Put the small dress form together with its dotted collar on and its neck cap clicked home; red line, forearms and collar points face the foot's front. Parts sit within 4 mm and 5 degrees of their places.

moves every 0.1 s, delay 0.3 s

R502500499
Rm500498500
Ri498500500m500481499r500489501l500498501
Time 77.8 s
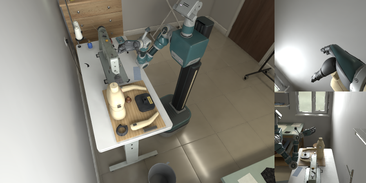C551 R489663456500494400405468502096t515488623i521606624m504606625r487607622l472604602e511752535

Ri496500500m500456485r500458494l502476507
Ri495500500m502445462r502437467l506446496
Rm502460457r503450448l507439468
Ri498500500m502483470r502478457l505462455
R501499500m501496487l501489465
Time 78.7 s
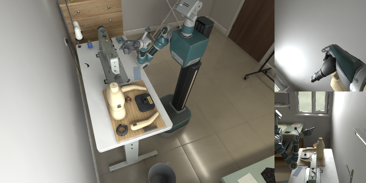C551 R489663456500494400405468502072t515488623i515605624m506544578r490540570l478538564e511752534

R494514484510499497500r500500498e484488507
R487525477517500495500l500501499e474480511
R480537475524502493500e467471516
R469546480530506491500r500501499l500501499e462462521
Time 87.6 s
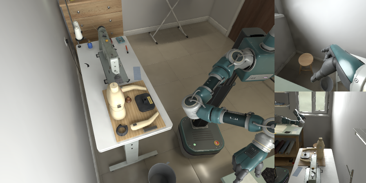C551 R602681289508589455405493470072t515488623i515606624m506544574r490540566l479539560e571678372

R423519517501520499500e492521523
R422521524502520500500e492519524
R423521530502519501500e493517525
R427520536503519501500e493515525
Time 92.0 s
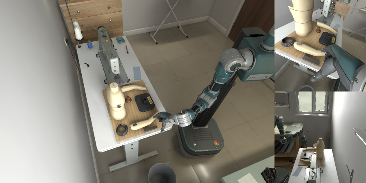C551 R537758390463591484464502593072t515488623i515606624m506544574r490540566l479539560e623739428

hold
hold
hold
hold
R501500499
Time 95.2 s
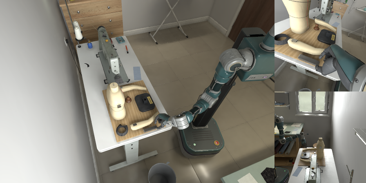C551 R536767391462592486466500594015t515526624i515568625m506543574r490540566l479539559e625739428

R499507500
R499507500
R499507500
R500507500
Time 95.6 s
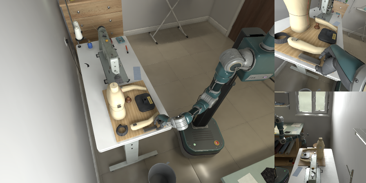C551 R535770391462592486466500594016t515525624i515569625m506543574r490540566l479539560e624739428

hold
R501502500
hold
Ri499501501
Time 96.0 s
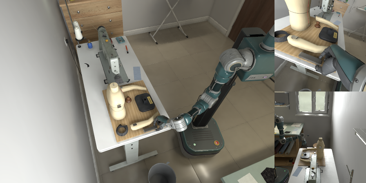C551 R534773391462592487466500594015t515525624i515568625m506543574r490540566l479539560e624739428

Rt500503500i499500501
Rt500509500i500494500
Rt500508500i500492500
R501503500t501504499i501494499l500500499
Rt501508497i502488497m500500497r500500497l500500498
Rt502513495i503483494l501500497
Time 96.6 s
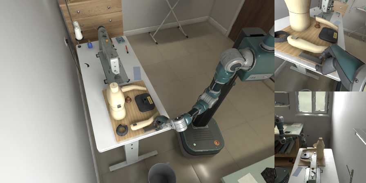C551 R534773391462591487466499594012t515529624i515568626m506543574r490540566l479539560e624739428

Rt501513496m500500497r500500497
Ri502483494m500500497r500500497l501501497
Rt501512496m500500497r500500497
Ri502484495m500500497r500500497l500500498
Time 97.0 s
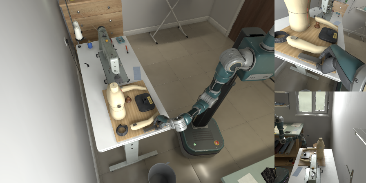C551 R534773392462591487467499594005t515534623i516564625m506544572r490540564l479539558e624739428

Rt502513496m500500497r500500497l500500498
R502502498499500500500
R501500498499500501500m500500497r500501498l500501498
R501497498499499502500e498500504
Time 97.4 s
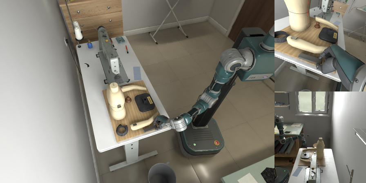C551 R534773391462591487466499594005t515534623i516564625m506544568r490540560l479540555e624739428

R500490498498499503500
R499482499497500505500t501508498i501489497m500501498r500501499l500501499
R496477498497500508500t500504499i500494499
R493474497496500510500t500505498i500493498r499501499
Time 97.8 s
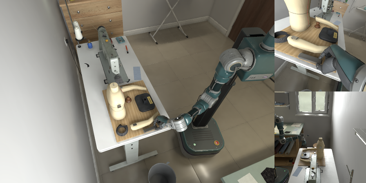C551 R534773391460591486466499594005t516534623i516563625m506544565r490541558l479541552e624739428

R488473496496500511500t501508498i501491498r499501499
R484475495496500511500t502510497i502490497
R481478494496500511500t502512496i502488496r500501499e486499499
R479480494497500511500t502514496i502487496
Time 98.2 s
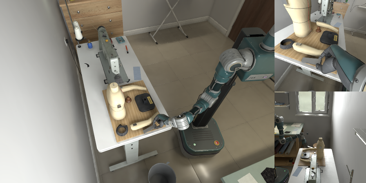C551 R532764389452586482466500594007t515532624i515563625m506545563r490541557l478542551e625739429

R483478495497500509500t502515495i502486495
R489476496498500506500
R495476499t502516495i502485495r500501500
R499481501
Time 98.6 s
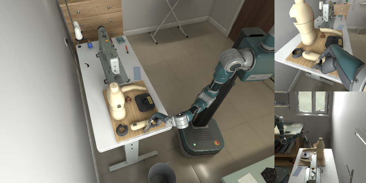C551 R523755387439576478466500594006t515533624i516562625m506545563r490542556l478542551e620739429

R500486501
R501492501
hold
hold
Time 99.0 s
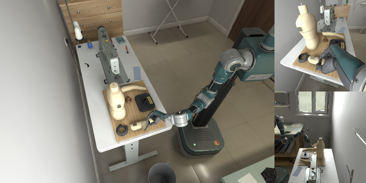C551 R519746385435573477466500594006t515533624i515562625m506545563r490543556l478542551e617738427

hold
R501497501
R501495502500500499500
R500490505501500498500e492499499
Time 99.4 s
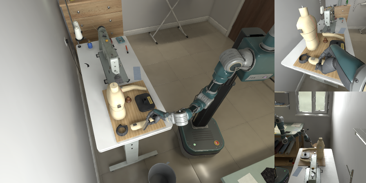C551 R519744385435573477466500594006t515533624i515563625m506545563r490543556l478542551e617738426

R500486509502501496500e488498498
R499483516503501493500e486497499
R498482524503501491500e485497501
R498484535504501490500e485497507
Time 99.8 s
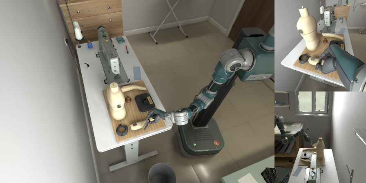C551 R519742386436574477466500594006t515533624i515563625m506545563r490543556l478542551e616738426

R497486543504502490500e485497512
R496490550504502489500e486497517
R496494553505501489500e486497520
R496498553505501489500e488497522
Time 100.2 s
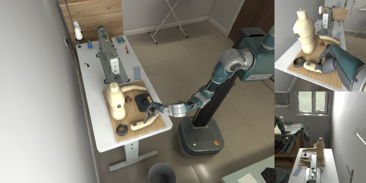C551 R519736396445582482467499595006t515533624i515563625m506545563r490543556l478542551e610737427

R496500552504502490500e490496522
R496502549504502491500e492495522
R497505545503501492500e494495521
R497506537503501493500
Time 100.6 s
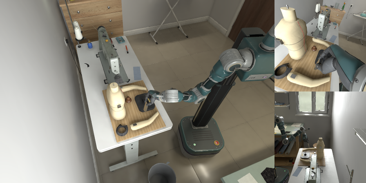C551 R517734417459591488469498595006t515533624i515563625m506545563r490543556l478542551e605736435

R498506530503501495500
R499505522502501496500
R500504515501500497500
R500502508
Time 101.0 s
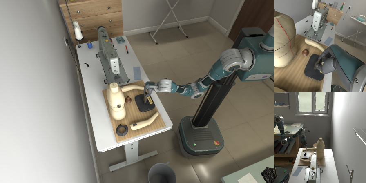C551 R515736436471595493470498595006t515533624i515563625m506545563r490543556l478542551e603734444

R501500504
R501499502501501500500
R501499500
hold
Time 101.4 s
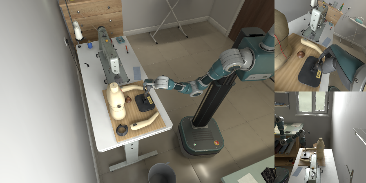C551 R515738444475597495470498596006t515533624i515563625m506545563r490543556l478542551e603734447

hold
R501500500
R502501500500499500500
R502503500
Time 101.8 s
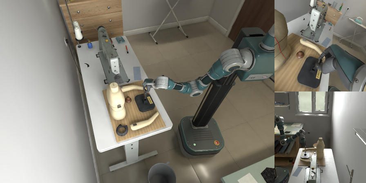C551 R515738444475597496471497596006t515533624i515563625m506545563r490543556l478542551e603734447

R501503500500499500500
R501502500
R501502500500499499500
R501502500
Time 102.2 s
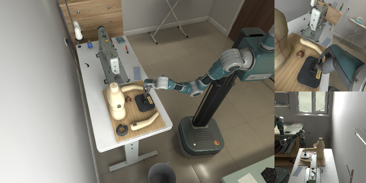C551 R515739444475597496470497595006t515533624i515563625m506545563r490543556l478542551e604734447

R501503500500500500500
R501504499
R501505499
R501506500
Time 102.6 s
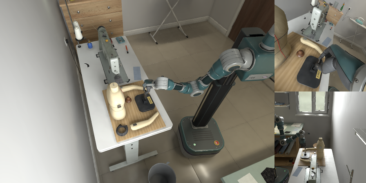C551 R515741444476597495469497595006t515533624i515563625m506545563r490543556l478542551e604734447

R502508500
R502509500e503500502
R501509499e503500503
R501508500
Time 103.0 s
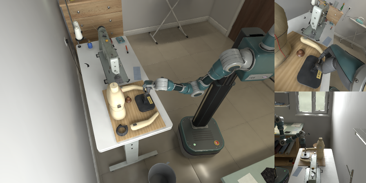C551 R515743444476597495470497595006t515533624i515563625m506545563r490543556l478542551e606734447

R501508500
R501505500
R501503499
hold
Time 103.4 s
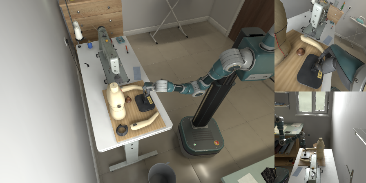C551 R515747444476597495470497595006t515533624i515563625m506545563r490543556l478542551e607735448

hold
hold
Rt501508498i501493498
Rt499500500i500499500
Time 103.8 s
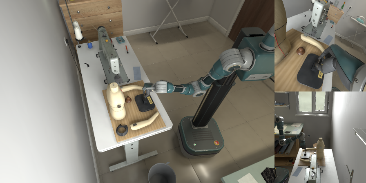C551 R515749444476597495470497595006t515533624i515563625m506545563r490543556l478542551e608735447

Rt500499500i500501500
Rt500499500i500501500
Rt500498500i500502500
Rt500498500i500503500
Rt500490500i500509500m500499504r500498503l500498502
Rt501485500i500513500m500499506r500499503l501498503
Rt501482500i500517500m500500507r500498506l501498506
Rt500482500i500518500m500500506r500500504
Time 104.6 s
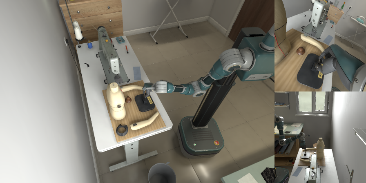C551 R515749444476597495470497595011t515529624i515567625m506545563r490543556l478542551e608735447

Rt500487500i500511500m500500505r500500504
Ri500505500r500500502l500500502
Ri500501500m500500502r500500502l500500502
Rt500499500
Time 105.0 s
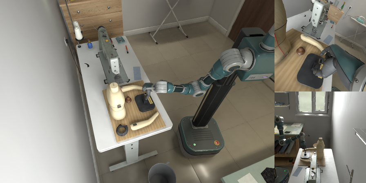C551 R515749444476597495470497595043t515508624i515588626m506544571r490541562l479539557e608735447

Rr500499502
hold
R502497500
R502493500
R503487500
R504481500
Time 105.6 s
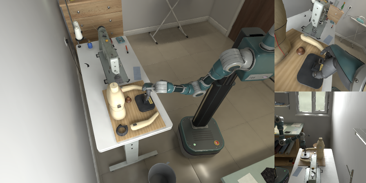C551 R515749444476597495470497595049t515503624i515590626m506544574r490540566l479539559e608735447

R504481500
R503486500
R502492500
hold
